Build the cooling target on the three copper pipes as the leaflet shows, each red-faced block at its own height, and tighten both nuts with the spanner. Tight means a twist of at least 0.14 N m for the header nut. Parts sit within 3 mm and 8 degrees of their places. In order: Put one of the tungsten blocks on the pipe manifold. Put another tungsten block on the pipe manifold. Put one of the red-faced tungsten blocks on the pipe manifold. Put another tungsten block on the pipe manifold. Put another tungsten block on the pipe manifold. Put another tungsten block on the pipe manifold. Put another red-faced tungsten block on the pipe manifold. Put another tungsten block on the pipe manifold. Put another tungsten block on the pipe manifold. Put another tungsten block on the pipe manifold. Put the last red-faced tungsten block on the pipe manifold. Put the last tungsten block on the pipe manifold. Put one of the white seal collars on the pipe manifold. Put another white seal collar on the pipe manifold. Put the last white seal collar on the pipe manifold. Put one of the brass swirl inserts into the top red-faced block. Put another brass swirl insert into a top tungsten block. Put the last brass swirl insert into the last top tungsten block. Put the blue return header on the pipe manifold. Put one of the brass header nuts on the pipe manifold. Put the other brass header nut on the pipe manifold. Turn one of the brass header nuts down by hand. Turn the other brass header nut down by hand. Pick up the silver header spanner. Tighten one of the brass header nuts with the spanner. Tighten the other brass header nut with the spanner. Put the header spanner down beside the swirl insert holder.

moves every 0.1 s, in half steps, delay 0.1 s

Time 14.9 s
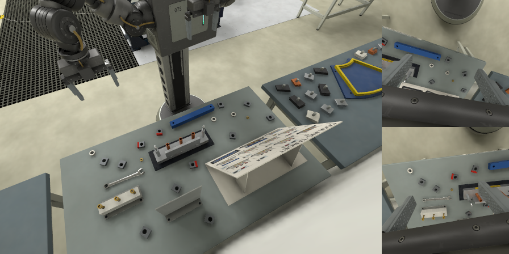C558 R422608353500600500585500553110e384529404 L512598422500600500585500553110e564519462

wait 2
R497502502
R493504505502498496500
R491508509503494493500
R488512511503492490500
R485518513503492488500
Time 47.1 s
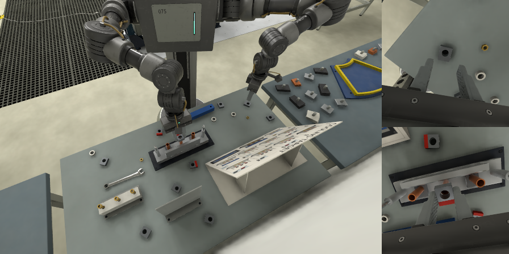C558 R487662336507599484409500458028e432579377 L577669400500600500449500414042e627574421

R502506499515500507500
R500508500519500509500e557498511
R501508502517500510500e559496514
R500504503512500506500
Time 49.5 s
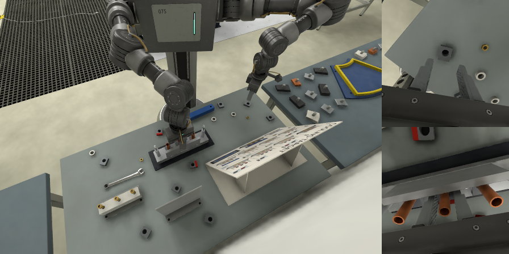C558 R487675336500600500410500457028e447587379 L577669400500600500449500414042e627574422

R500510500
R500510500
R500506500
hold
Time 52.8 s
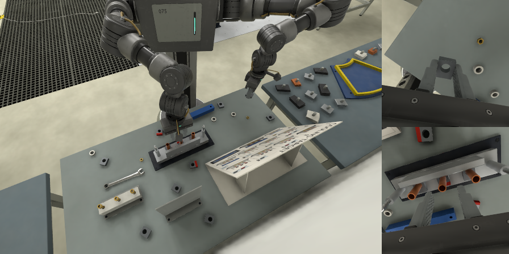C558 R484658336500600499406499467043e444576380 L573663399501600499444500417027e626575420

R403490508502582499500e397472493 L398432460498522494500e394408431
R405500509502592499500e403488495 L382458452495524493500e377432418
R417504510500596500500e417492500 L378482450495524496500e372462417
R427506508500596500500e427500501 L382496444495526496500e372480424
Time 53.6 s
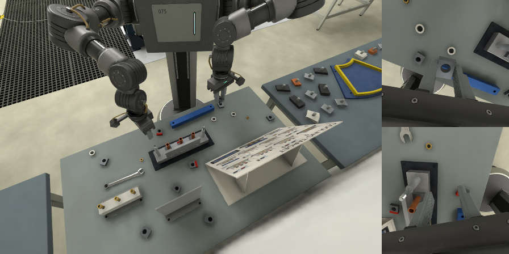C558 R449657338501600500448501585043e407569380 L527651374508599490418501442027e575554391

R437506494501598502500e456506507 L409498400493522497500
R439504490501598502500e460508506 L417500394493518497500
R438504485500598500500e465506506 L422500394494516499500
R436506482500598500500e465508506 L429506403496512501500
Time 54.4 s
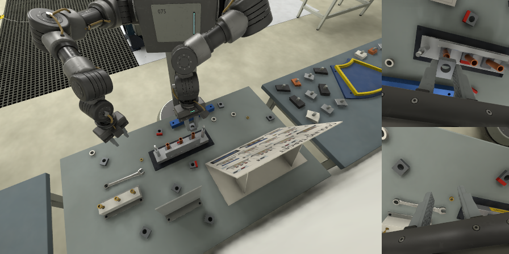C558 R423660331500600500574500567043e393573382 L500657343507599485410500457027e544565383

R431508466500596500500e489520498 L506524498
R423514461500594500500e497524495
R418522458500590500500e506532491
R426532462500574500500
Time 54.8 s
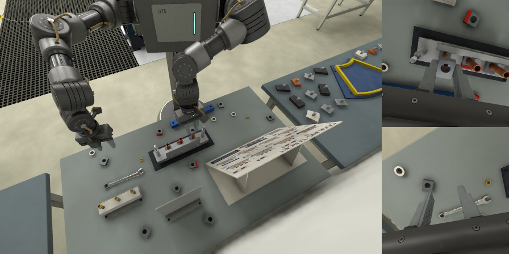C558 R410662325500600500599499514043e391576381 L501660343508598484410500457027e544567383

R445542471500552500500
R467538482498528501500
R487520492498512501500
hold
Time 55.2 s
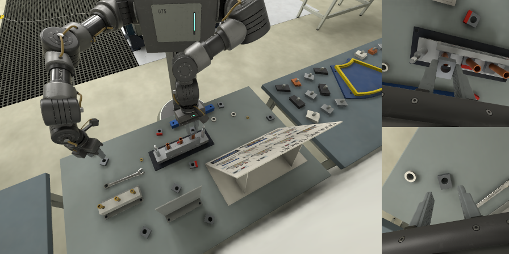C558 R400669319501600500598499481043e393585379 L501660343508598484410500457027e544567383

hold
hold
L500500500
L500504500
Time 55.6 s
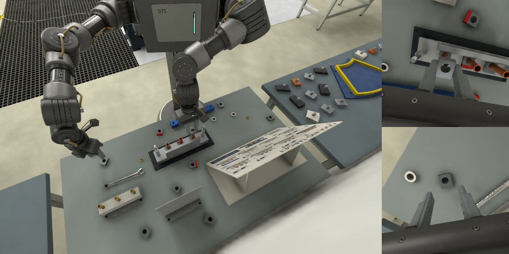C558 R400669319500600500598500481043e393585379 L501660343508598484410500457027e544567383

R500500500 L500508500
L500510500
L502508496
L504504492
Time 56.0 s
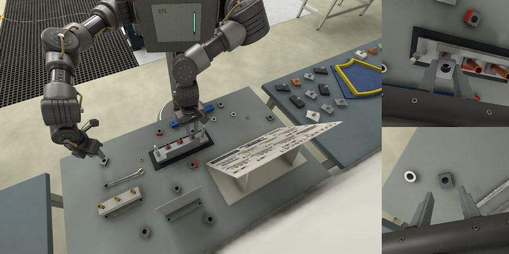C558 R400669319500600500598500481043e394585379 L501662342508598484410500457027e543568382

L503502493505500504500
L500502497512500506500
L502504499516500508500
L501508502519500509500
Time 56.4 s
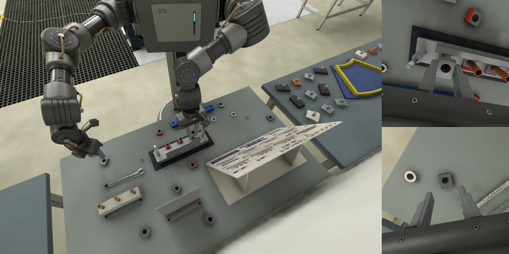C558 R400669319500600500598500481043e394585379 L501663342504600492410500457027e544570381

L501510502515500507500
L500506500511500505500
L498506501
L500508503
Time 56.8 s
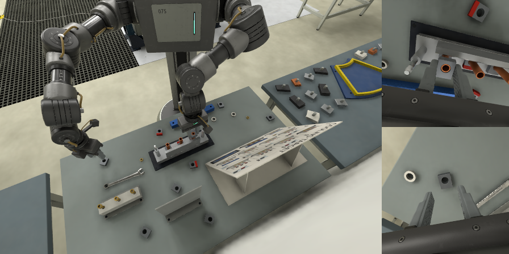C558 R400670319500600500598500481043e394585379 L501664342500600500410500457027e545572381

L501512502
L502512499
L500510500
L498510501
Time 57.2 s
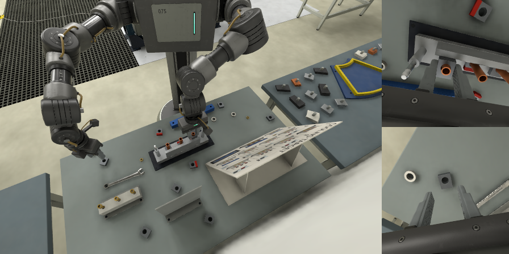C558 R400670319500600500598500481043e394585379 L501667342500600500410500457027e544574380

L500510503
L501510502
L502510499
L500512500
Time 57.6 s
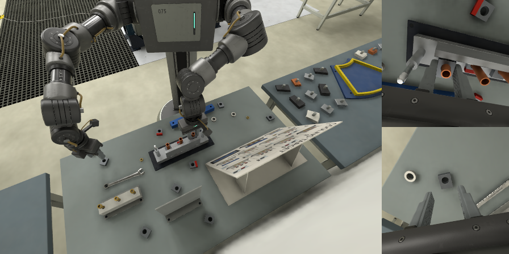C558 R400670319500600500598500481043e394585379 L501669342500600500410500457027e544576380

L500512500
L500510500
L500510500
L501510502
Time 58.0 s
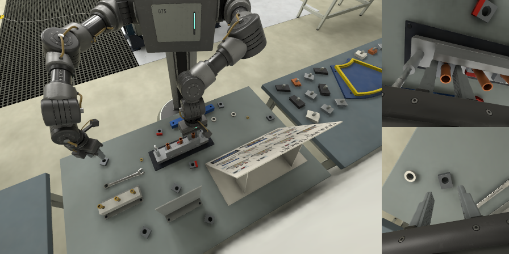C558 R400670319500600500598500481043e394585379 L501672342500600500410500457027e544578380

L501512502
L501510502
L498510501
hold
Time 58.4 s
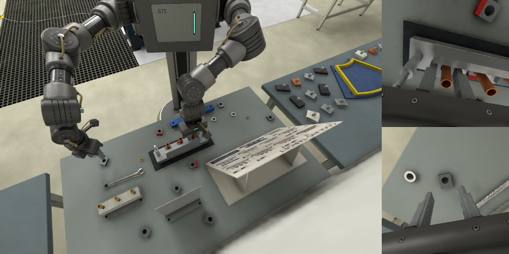C558 R400670319500600500598500481043e394585379 L501674342500600500410500457027e544579379

L500500500
hold
hold
R501520502
R503542500
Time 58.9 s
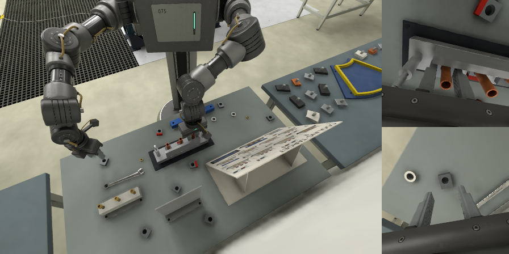C558 R400670319500600500598500481043e394585379 L501675342500600500410500457027e544580379

R500562500
R500564497
R500556500
R500540500
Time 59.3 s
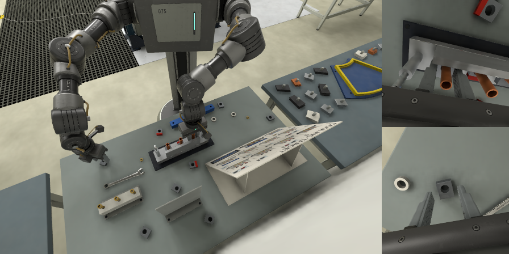C558 R401683319500600500598500481043e395594378 L501675342500600500410500457027e544580379

R500520500
hold
R500500500
hold
hold
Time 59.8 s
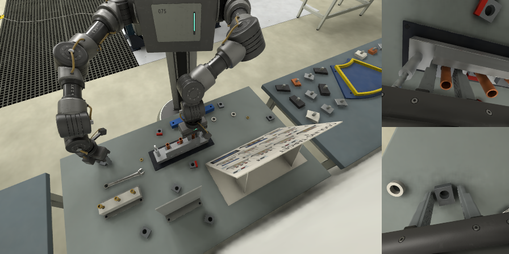C558 R401686319500600500598500481043e395596378 L501675342500600500410500457027e544580379

R500500500500500500460 L500500500500500500515
R501500502500500500460
R501500502500500500460
R500500500500500500467
hold
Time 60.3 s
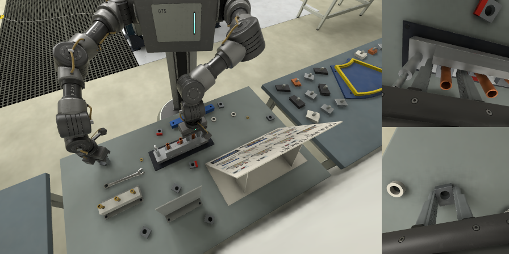C558 R401686319500600500598500481028e395596378 L501675342500600500410500457042e544580379

hold
R500484500500498500500 L501484502
R501458502500492500500 L500458500
R504426502500474500500 L500424500
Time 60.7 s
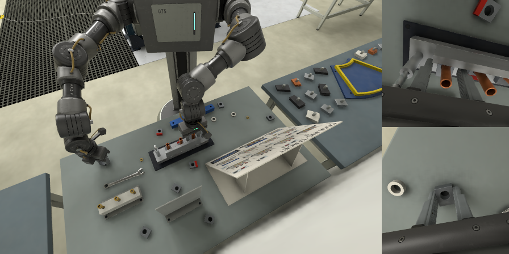C558 R401683319500600500599500483028e395594378 L501671342500600500410500457042e544577380

R507402507503450500500e503422505 L500396503
R515396511504428502500 L506390505
R523404515504416502500 L516410508500502500500
R530420518504408502500 L542442514500510500500
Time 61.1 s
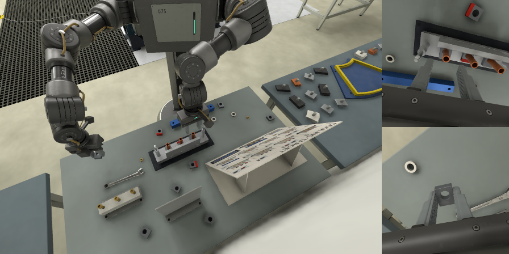C558 R403663321499600502596500528028e395578380 L502651343500600499409500458042e547564383

R537434520504406502500 L579468525502518499500e582460518
R546450526505406504500 L612486536502530499500e609464523
R552462532505406504500 L627492544501540502500e623468530
R555476532503404505500e510462510 L629494546501550502500e623476538
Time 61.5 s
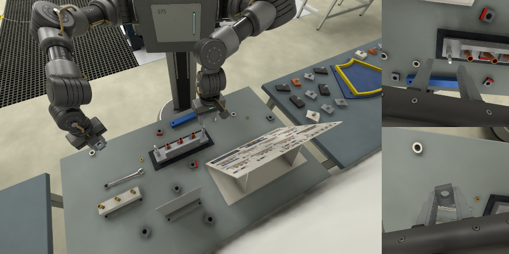C558 R410654325496600503564500577028e397568382 L519647348501600500404500472042e560558386

R555488532502402503500e503478508 L629496546500558500500e617480544
R555496529502404503500 L625498544502562499500e606484549
R555498525501406504500e511482505 L623500542502566499500e601486556
R560498521498406504500e511486502 L623500542502568499500e604504556
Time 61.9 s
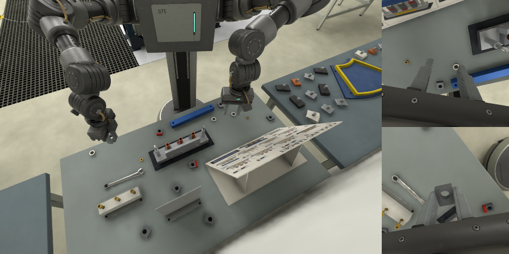C558 R422651331492600500501500600028e399562383 L545646357500600500401500513042e585554395

R563498519498404504500e514488502 L625502544500570500500e605516558
R565498515498404504500e516494498 L623508542500568500500
R566498510498404504500 L623514542502568499500
R568498506497404502500 L623522542502564499500
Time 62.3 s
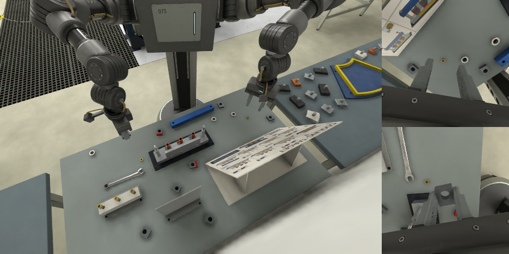C558 R436651335491599492431500573028e404559384 L573648367500600500422500563042e610556411

R572498500497404502500 L621532542502560499500e585546567
R578498496496404501500e532498497 L615550541500554500500
R582498491496406501500e534506493 L603570534500546500500e564566552
R590500485497408500500 L577582526499534498500e546566533
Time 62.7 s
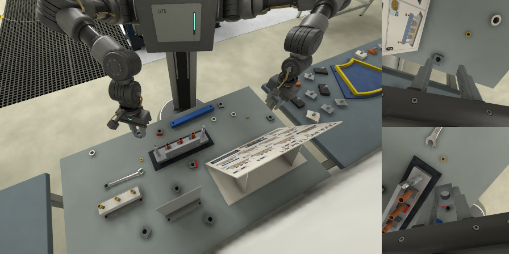C558 R450651334497599486402500522028e409558383 L594655374499600500448500585042e623564421

R596500480496412498500 L545578515500522497500e528560512
R595506481496426498500 L519556506500512497500e512542499
R581512486496446498500 L505528504e507524500
R555528490497470500500 Le504510502
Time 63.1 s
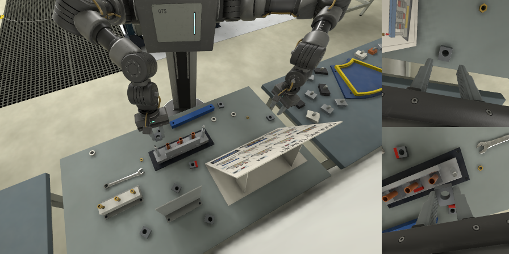C558 R470653330507599485407500462028e423560382 L603670377500600500461500592042e630576425

R527544496497488500500 L498498501
R504544499 L497498500500500500500
R497524500500500500500
hold
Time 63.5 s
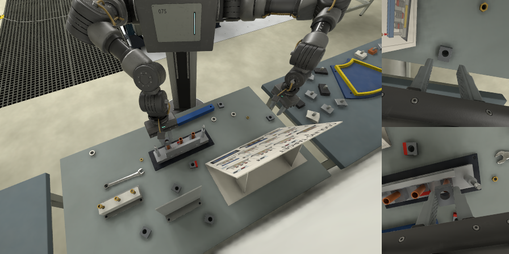C558 R474660330507598484410500457028e426565380 L602669377500600500461500592042e630577425

hold
hold
hold
hold
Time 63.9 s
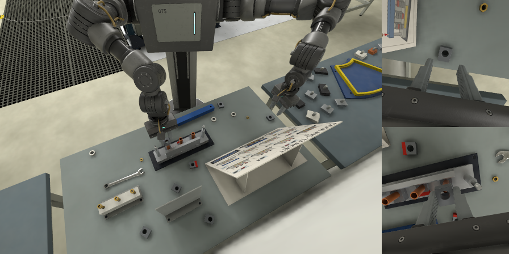C558 R474660330507598484410500457028e426565380 L603669377500600500461500592042e630577425

R498504501
R500508500
R500510500e497514495
R502508496e498518494
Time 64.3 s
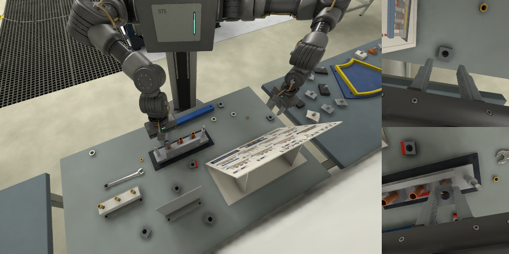C558 R474661330507598484409500457028e426566380 L602669377500600500461500592042e630577425

R501504492e501518494
R503504493504500502500
R500504497511500505500
R502506499516500508500
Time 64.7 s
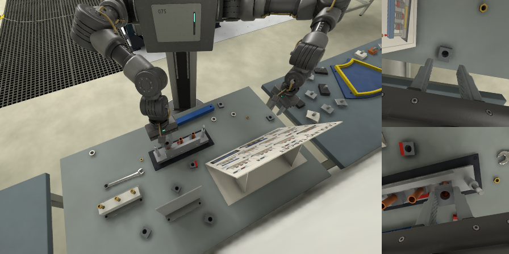C558 R474663329506599487409500458028e427569379 L602669377500600500461500592042e630577425

R500508500519500509500
R501508502515500507500e544524500
R500506503509500506500e529524499
R498506501
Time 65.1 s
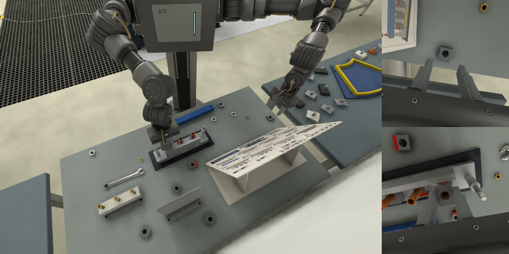C558 R474664329501600498409500458028e436573379 L603670377500600500461500592042e630577425

R498508501503500500500
R500510500
R500510500
R500510500
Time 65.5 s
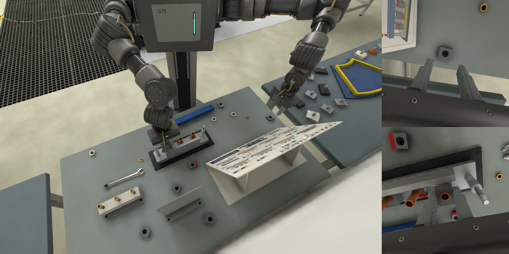C558 R474667329500600500410500457028e439577379 L602669377500600500461500592042e630577425

R498512501
R498512501
R500510500
R500510500
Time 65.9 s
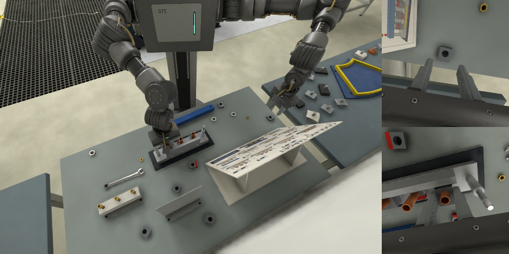C558 R474669329500600500409500458028e439578378 L602669377500600500461500592042e630577425

R501510502
R498510501
R500510500
R500512500
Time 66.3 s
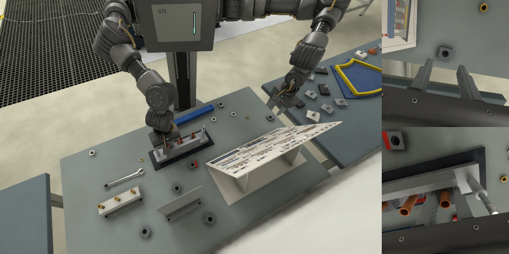C558 R474671329500600500409500457028e439580378 L602669377500600500461500592042e630577425

R501512502
R498510501
R498510501
R500508500
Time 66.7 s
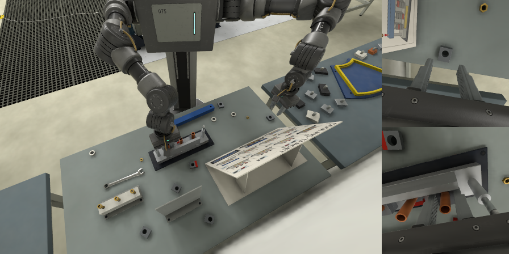C558 R474674329500600500409500457028e439582378 L602669377500600500461500592042e630577425

R500506500
hold
hold
L500520500
L502542499
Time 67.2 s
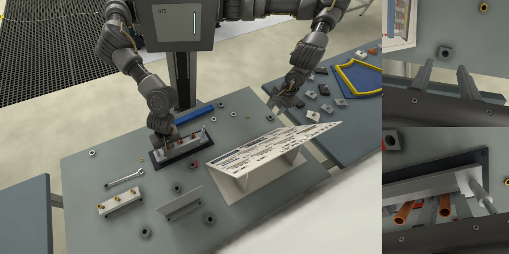C558 R474675329500600500409500457028e439582378 L602669377500600500461500592042e630577425

L502560499e503542490
L502564499e504552492
L501556502e504546495
L500540500e503532498
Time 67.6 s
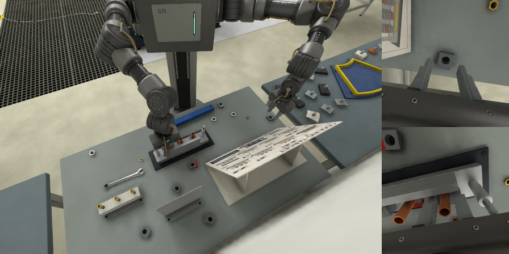C558 R474675329500600500409500458028e439583378 L603682377500600501461500592042e630586423

L500520500
L498508501
hold
hold
